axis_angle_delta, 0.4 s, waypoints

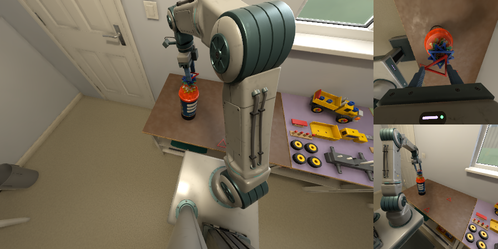R 489 270 1124, -1 -22 -98, 100 -5 0, 56. Base. Camera -13 167 1538, 47 12 -87, 24 -97 0

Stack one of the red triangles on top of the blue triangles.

position: 0.8 1.1 -0.5; rotation: 0.21 -0.35 0.91 1.6; gripper: 4.6
base: 0.0 0.0 0.0
